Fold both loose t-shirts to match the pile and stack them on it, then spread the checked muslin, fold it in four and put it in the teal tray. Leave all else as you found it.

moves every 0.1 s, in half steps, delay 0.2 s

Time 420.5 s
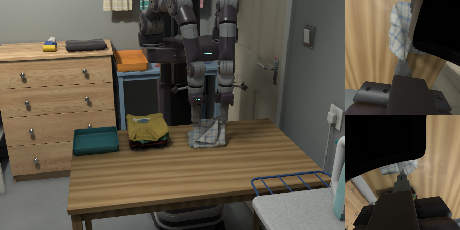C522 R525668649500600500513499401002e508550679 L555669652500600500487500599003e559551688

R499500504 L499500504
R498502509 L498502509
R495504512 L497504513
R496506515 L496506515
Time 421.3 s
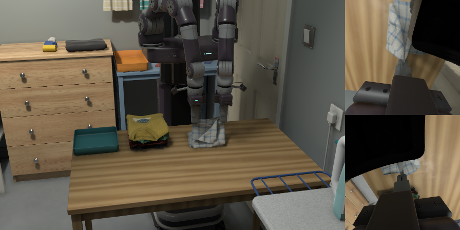C522 R524671652500600499513499401002e508551679 L555671655500600500487500599003e558552688

R492518525 L494518526
R492522525 L494522526
R492526525 L492526528
R492530528 L492532528
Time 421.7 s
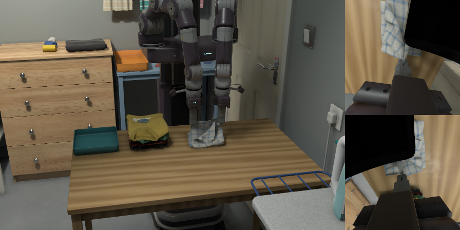C522 R523675656500600500512500401002e509553679 L553675659500600500488500599003e557554688

R492536528 L492536528
R491540526 L492540528
R492540525500502500500 L492540528
R492536525 L492536525
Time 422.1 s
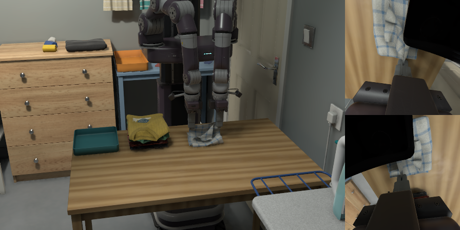C522 R521682662500600500512500401002e510558679 L551682665500600500488500599003e555559687

R493526520 L493526520500502500500
R496516517 L496516517
R496508515 L497508513
R497504513500500500519 L498504512498500499519
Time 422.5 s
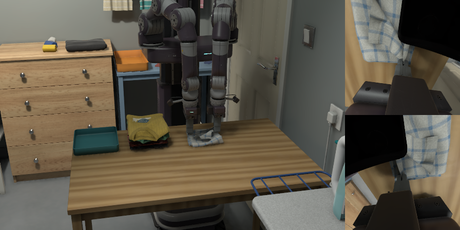C522 R520690667500600500511500401002e511565679 L550690670500600500488500599003e553565687

R498502512 L498502512
R497502513500500500521 L497500513500500500517
R497502516 L497500516
R496500517500500500503 L496500520500500500503
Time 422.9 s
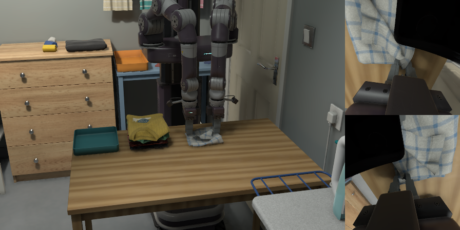C522 R519692669500600500511500401021e512566680 L549692673500600500489500599022e552566687

R495498522 L495498522
R495498522e501500511 L495498522
R495498522e498500514 L496498523
R495498522e496500517 L496496523e496498502
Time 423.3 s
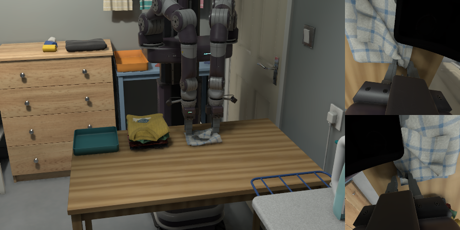C522 R518692673500600500511500401031e512566681 L549692676500600500489500599031e551566688

R497494519 L497494519
R498490512500500500503 L498490512500500500503
R499478507e491482516 L498478509
R499466504 L498468506e501470514
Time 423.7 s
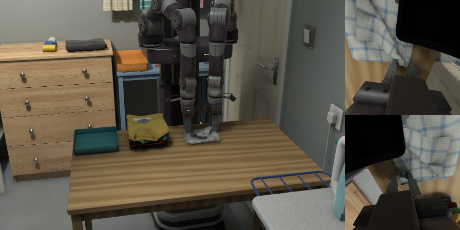C522 R517692677500600500511500401031e512565684 L548692681500600500489500599031e550565689

R500462503 L500464503e503468518
R500464500e497482503 L502464501e504468511
R501468496 L501468496
R502470491 L502470491
